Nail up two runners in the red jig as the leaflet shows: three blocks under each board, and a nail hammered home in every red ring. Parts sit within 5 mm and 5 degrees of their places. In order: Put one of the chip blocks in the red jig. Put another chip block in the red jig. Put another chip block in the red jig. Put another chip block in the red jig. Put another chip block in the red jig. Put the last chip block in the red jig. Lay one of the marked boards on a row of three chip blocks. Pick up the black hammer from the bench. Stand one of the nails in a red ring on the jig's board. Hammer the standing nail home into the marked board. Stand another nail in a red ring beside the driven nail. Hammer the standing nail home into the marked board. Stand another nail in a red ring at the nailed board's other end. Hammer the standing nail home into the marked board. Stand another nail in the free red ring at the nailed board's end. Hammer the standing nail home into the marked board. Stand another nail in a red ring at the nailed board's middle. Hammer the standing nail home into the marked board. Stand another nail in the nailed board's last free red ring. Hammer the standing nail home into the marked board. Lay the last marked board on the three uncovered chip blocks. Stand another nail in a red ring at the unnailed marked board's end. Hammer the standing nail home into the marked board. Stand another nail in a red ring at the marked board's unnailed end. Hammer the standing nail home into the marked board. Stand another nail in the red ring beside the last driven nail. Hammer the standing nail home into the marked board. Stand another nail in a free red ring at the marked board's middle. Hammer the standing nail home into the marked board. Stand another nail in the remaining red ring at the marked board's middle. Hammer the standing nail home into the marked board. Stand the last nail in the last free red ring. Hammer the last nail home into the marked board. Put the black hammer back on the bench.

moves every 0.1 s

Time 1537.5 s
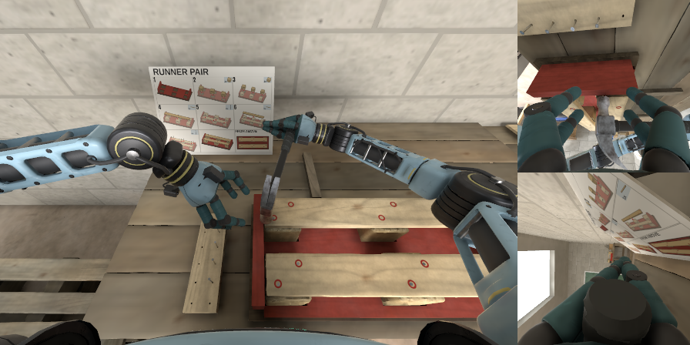C551 R507593371403493524496599515000t519521628i519530641m481506639r481489639e594570292 L487590301557582496507500600060t519538631i519462631m481462631r481538631e385547273 E500550

R505445500480499504500e512469502
R520339509448496513500m500503501r500502500e527409505
R525315511439495516500m500501500r500503499e514396505
R511415503469497508500i500454488m500490499r500501500e505453502
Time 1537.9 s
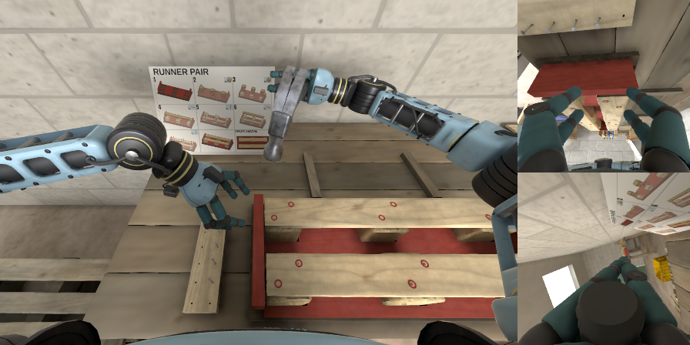C551 R513547375403493524484592465000t519520629i519529641m481518641r481489640e599553293 L487590301557582496507500600060t519538631i519462631m481462631r481538631e385547273 E500550

R493552492513501495500i500452487m500489498r500501500e496527501
R479663486550504485500i500447484m500491498e482589501
R477687483561505483500i500444482m500497499r500499500e466604496
R490583489528503493500i500442481r500501500e485548497
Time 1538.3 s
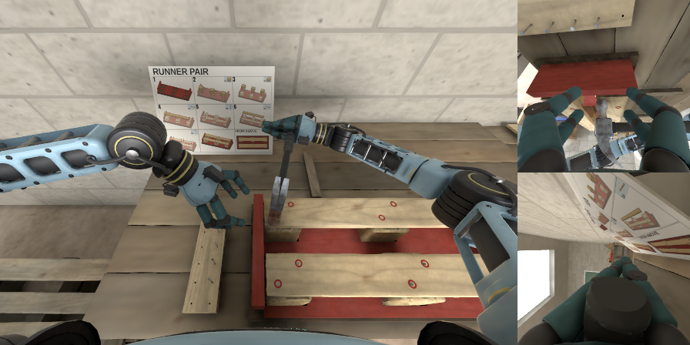C551 R508587372403494523495600508000t519521628i519531641m481511640r481488640e594570292 L487590301557582496507500600060t519538631i519462631m481462631r481538631e385547273 E500550

R504454499483500504500i500440479e512474500
R512418502471499504500r500505499e522450503
R510459502480500500500i500439478m500499500r500503499e511470501
R505502501i500441479m500492499e499493503
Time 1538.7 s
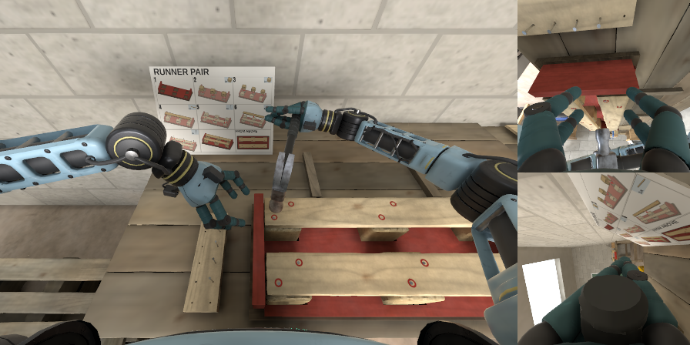C551 R510577373403497524494599490000t519521628i519530641m481514640r481488640e598563293 L487590301557582496507499600060t519538631i519462631m481462631r481538631e385547274 E500550

R502511501r500502499e498500501
Rm500496500e499498501
hold
Rm500492499
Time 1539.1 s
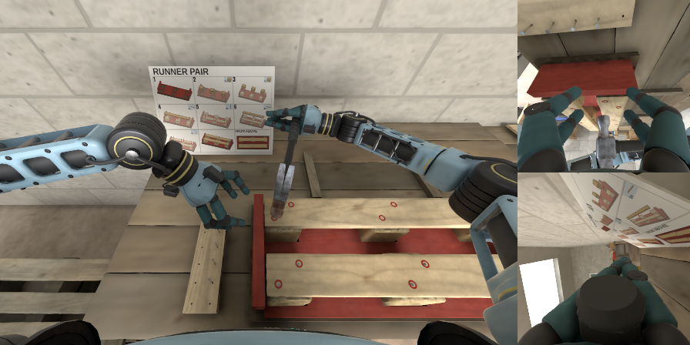C551 R510579372403497524495600492000t519521628i519530641m481520641r481490639e598564292 L487590301557582496507500600060t519538631i519462631m481462631r481538631e385547273 E500550

Rm500488498 L499499499t500495500i500505500m500505500r500495500
Rm500485497 L489496504t500488500i500512500m500512500r500488500
Rm500485497 L479492509500500501500t500488500i500512500m500512500r500488500
L479492507500499507500t500488500i500512500m500512500r500488500
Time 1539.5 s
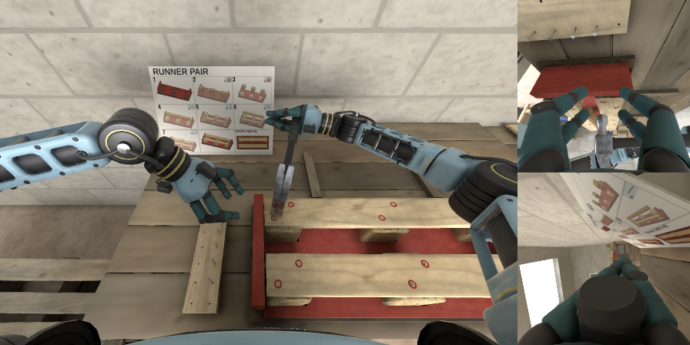C551 R510579372403497524495600492000t519521628i519530641m481513640r481490639e598564292 L483588303556582496507500600038t519527631i519472631m481473631r481528631e384547271 E500550

L488494501500498514500t500488500i500512500m500512500r500488500
Rm500490498 L497497496501497519500t500489500i500512500m500511500r500488500
Rm500489498 L501498495501497521500t500494498i500510497m500510497r500490497
R506494500493501500500 L501499495502497521500t500497500i500503500m500504500r500497500
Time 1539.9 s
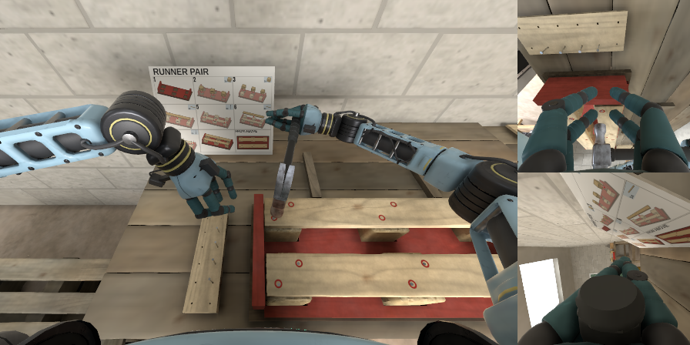C551 R510579372403497524495600492000t519521628i519530641m481513640r481490639e598564292 L481588302537593498504501600014t519515630i519485630m481485630r481515630e387543275 E500550

R511488501491503500500m500488497 L500499494501497521500t500494498i500509497m500510497r500491497
R522477504489505501500 L498499494501497521500t500486495i500520491m500520491r500480491
R531468505487507503500m500487497 L496500494501497520500t500499500i500502500m500503500r500497500
R539461507485508504500 L486501494501497516500t500506502i500493503m500493503r500507503
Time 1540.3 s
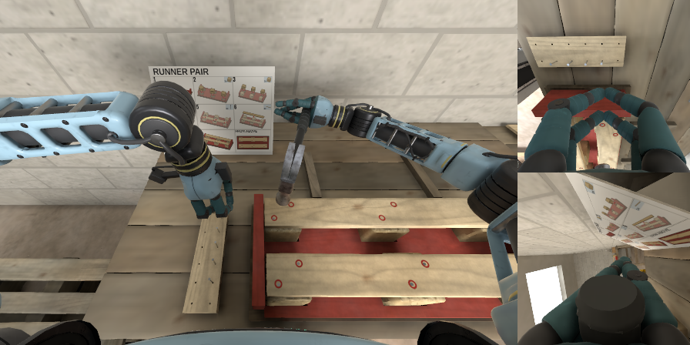C551 R518571375405497531492599485000t519521628i519530641m481510639r481490639e602560290 L479588301514599500500500600000t519509629i519493628m481493628r481508628e396536284 E500550

R542459508484508504500m500488497e519478486 L474503495501498512500t500507503i500491504
R542458508484509504500m500489497e517475488 L459505495m500494502
R539459508485509503500e514476488 L450506496e466509466
R527470505488506503500e509482492 L459505497
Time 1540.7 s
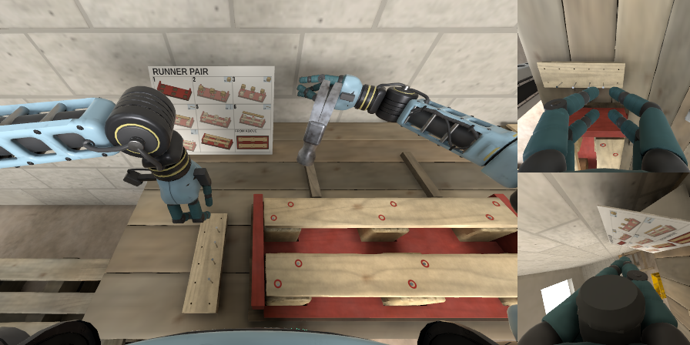C551 R532559378408497540486596475000t519521628i519530641m481508639r481490639e609553284 L468589299506600500498500600012t519515631i519486631m481486631r481514631e390537278 E500550

R514483502491503502500m500490498e503489497
Rm500492498e499495501 L493501499
Rm500492498e499496502
Re499497502
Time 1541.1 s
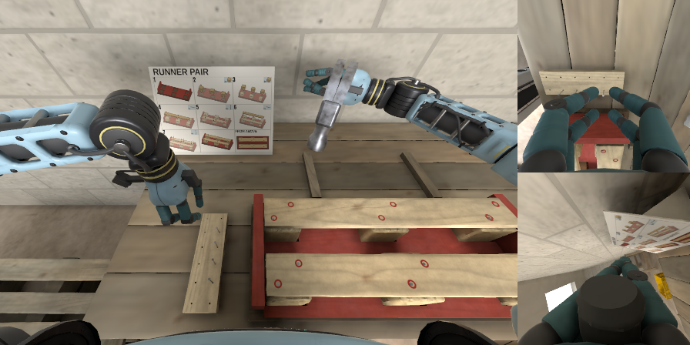C551 R536556379409497542484595472000t519521628i519530641m481509639r481490639e610551283 L462590299506600500498500600013t519515631i519486631m481486631r481514631e387538273 E500550

Re499497501
Rm500492498e499497502
Re498497502
Re498497502
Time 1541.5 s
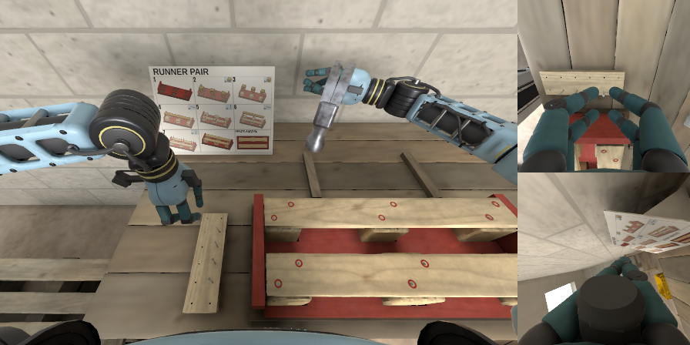C551 R536556379409497542484595472000t519521628i519530641m481509639r481490639e610551283 L462590299506600500498500600013t519515631i519486631m481486631r481514631e387538274 E500550

Re498497502
Rm500492498e498496501
Re498496503
Re498496503
hold
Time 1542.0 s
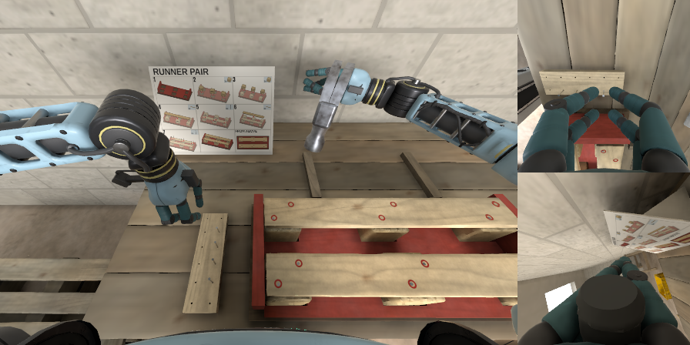C551 R535556379409497542484595472000t519521628i519530641m481509639r481490639e610551283 L462590299506600500498500600013t519515631i519486631m481486631r481514631e387538273 E500550

Rm500492498 L502505498
L504513498
L509527498
L513539499
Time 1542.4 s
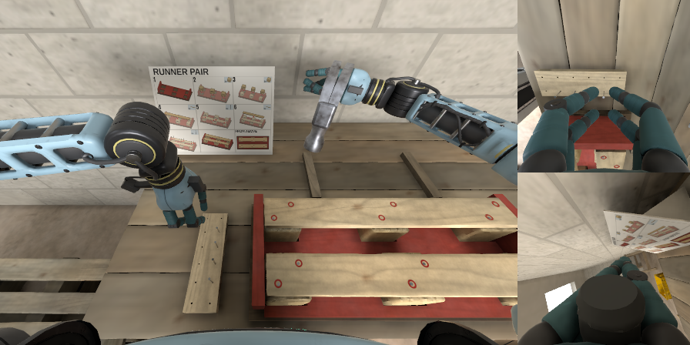C551 R535556379409497542484595472000t519521628i519530641m481509639r481490639e610551283 L464596299506600500498500600013t519515631i519486631m481486631r481515631e388539275 E500550

L514544498
L512542498
Rm500492499 L507535498
L503529498
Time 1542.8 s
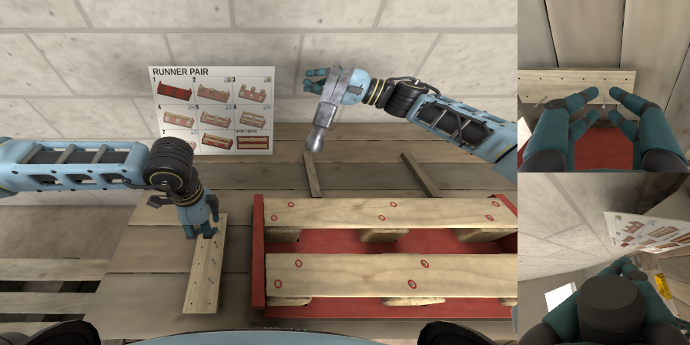C551 R535556379409497542484595472000t519521628i519530641m481511640r481490639e610551283 L468611299505600500498501600013t519515631i519486631m481486631r481515631e391545280 E500550

Rm500493499 L500524498501500500500
Rm500493499 L499522499e502506503
Rm500493499e498497503 L499515499
hold
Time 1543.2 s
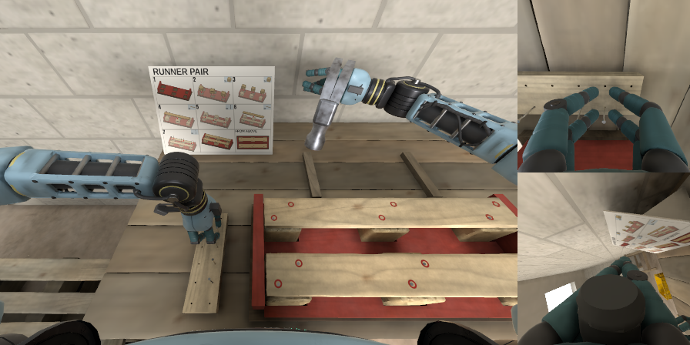C551 R535556379409497542484595472000t519521628i519530641m481516641r481490639e610551283 L468618299505600500498500600013t519515631i519486631m481486631r481515631e392547282 E500550

Rm500490498
Rm500489498
Rm500489498
Rm500488498
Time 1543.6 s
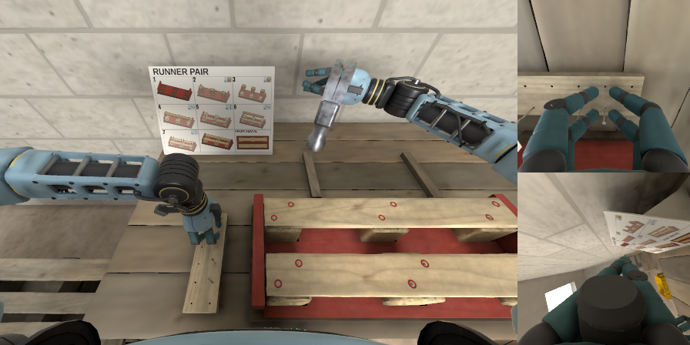C551 R535556379409497542484595472000t519521628i519530641m481515641r481490639e610551283 L468618299505600500498500600013t519515631i519486631m481486631r481515631e392547282 E500550

Rm500488498 L500500499
hold
Rm500487497
hold
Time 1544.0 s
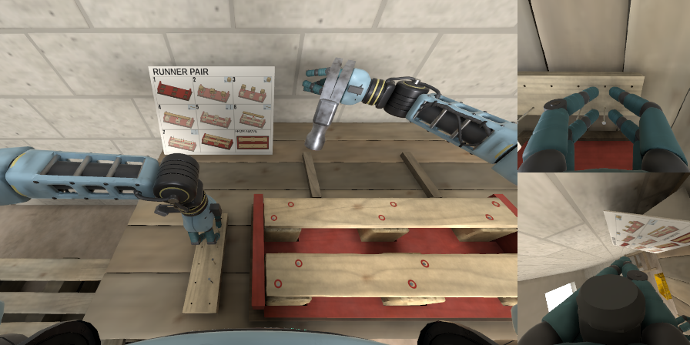C551 R535556379409497542484595472000t519521628i519530641m481513640r481490639e610551283 L468618299505600500498500600013t519515631i519486631m481486631r481515631e392547282 E500550

Rm500487497
Rm500486497
L499501499
hold
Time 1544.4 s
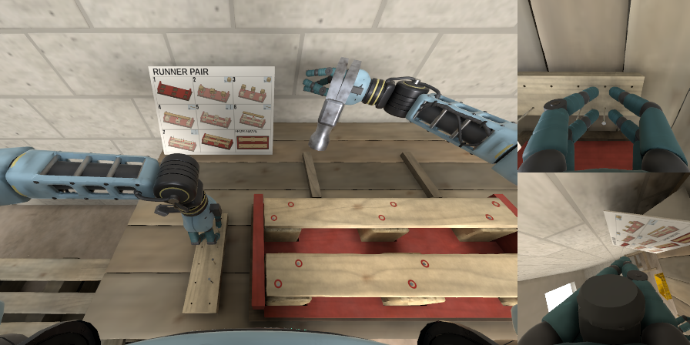C551 R535556379409497542484595472000t519521628i519530641m481511640r481490639e610551283 L468618299505600500498500600013t519515631i519486631m481486631r481515631e392547282 E500550

Rm500486496
Rm500485496
Lt500495500i500504500m500505500r500496500
Rm500489497
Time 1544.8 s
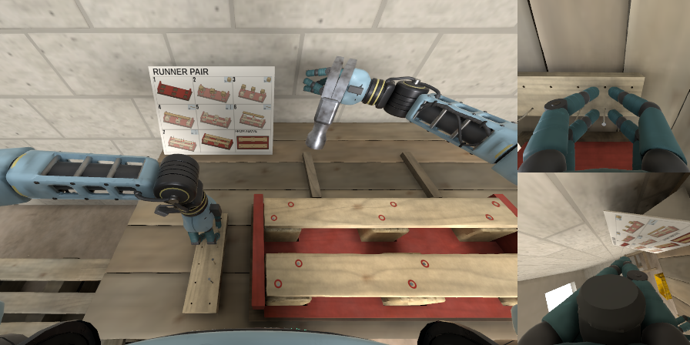C551 R535556379409497542484595472000t519521628i519530641m481508639r481490639e610551283 L468618299505600500498500600009t519512631i519487631m481488631r481513631e392547282 E500550

Lt500495500i500504500m500505500r500496500
Rm500490497 Lt500495500i500504500m500505500r500496500
Lt500495500i500504500m500505500r500496500
Rm500491497 Lt500495500i500504500m500505500r500496500
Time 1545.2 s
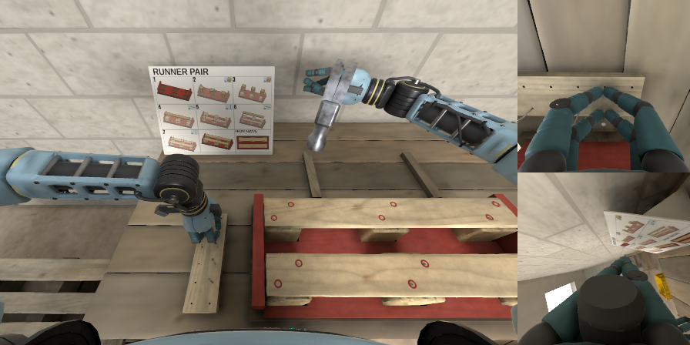C551 R535556379409497542484595472000t519521628i519530641m481507639r481490639e610551283 L468618299505600500498500600000t519506631i519492631m481493631r481509631e392547282 E500550

Rm500492498 Lt500497500i500504500m500501500r500501500
Rm500494498 Lt500499499i500502499m500503498r500498499
Rm500494499 Lm500503498
Lt500499499r500497499
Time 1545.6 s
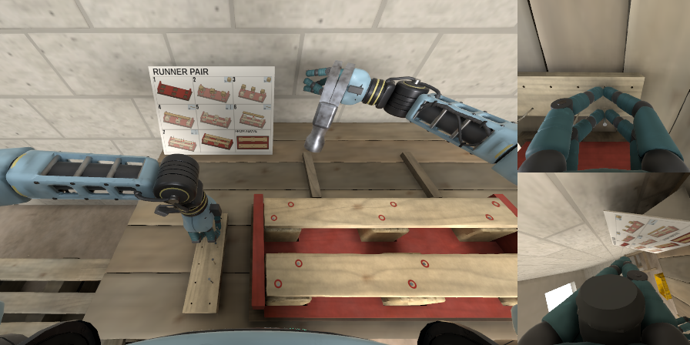C551 R535556379409497542484595472000t519521628i519530641m481509639r481490639e610551283 L468618299505600500498500600000t519506631i519492631m481494631r481510631e392547282 E500550

hold
hold
L500496499
L500493499
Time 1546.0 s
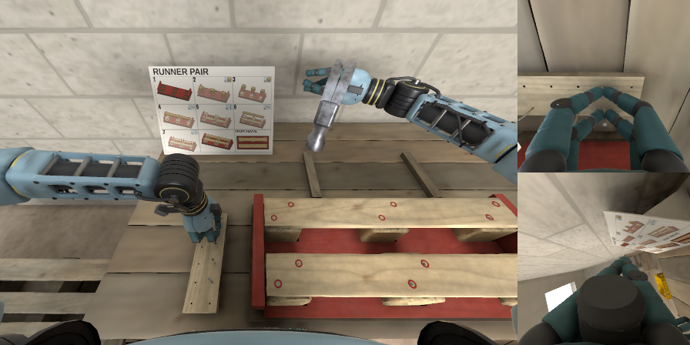C551 R535556379409497542484595472000t519521628i519530641m481512640r481490639e610551283 L468618299505600500498500600000t519506631i519492631m481494631r481510631e392547282 E500550

L500487499
L498483499
L493484499
L486488499
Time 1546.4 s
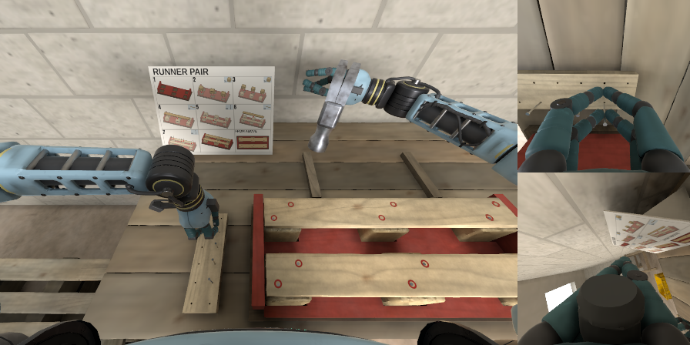C551 R535556379409497542484595472000t519521628i519530641m481511640r481490639e610551283 L467613299505600500498500600000t519506631i519492631m481494631r481509631e391546280 E500550

Rm500489497 L477493499
L473497499
Rm500489497 L477502499
L486506499
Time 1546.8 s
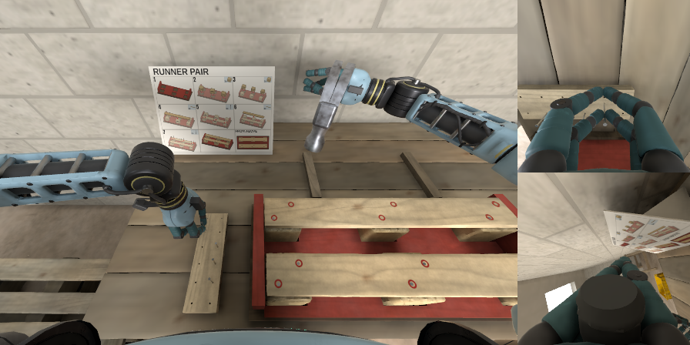C551 R535556379409497542484595472000t519521628i519530641m481508639r481490639e610551283 L459612299506600500498500600000t519506631i519492631m481494631r481509631e385546273 E500550

Rm500490497 L494505499
Rm500492498
L499500499
Rm500494499
hold
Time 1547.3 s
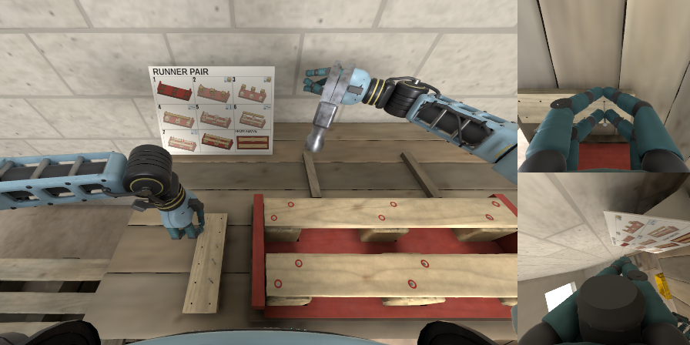C551 R535556379409497542484595472000t519521628i519530641m481510639r481490639e610551283 L458613299505600500498500600000t519506631i519492631m481494631r481509631e384547272 E500550

Rm500491498
Rm500491498
hold
hold
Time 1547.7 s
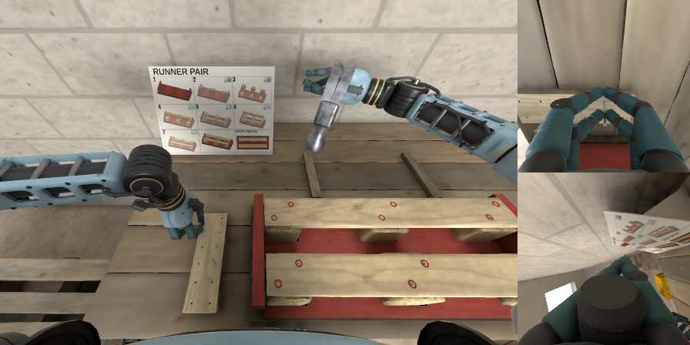C551 R535556379409497542484595472000t519521628i519530641m481510640r481490639e610551283 L458613299505600500498500600000t519506631i519492631m481494631r481509631e384547272 E500550

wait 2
L500500499
L500501499
L500503499
L499505499
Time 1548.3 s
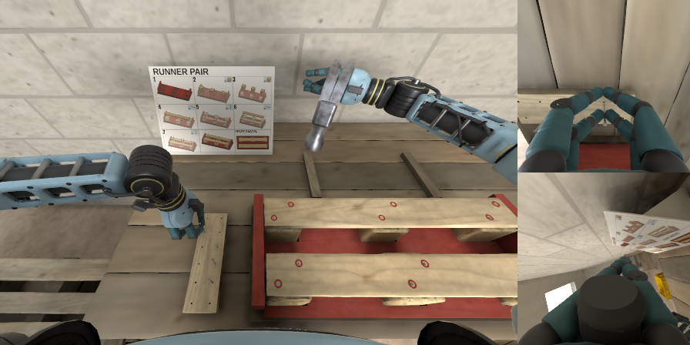C551 R535556379409497542484595472000t519521628i519530641m481511640r481490639e610551283 L458614299505600500498500600000t519506631i519492631m481494631r481509631e384547272 E500550

hold
Rm500490498 L500502498
hold
hold
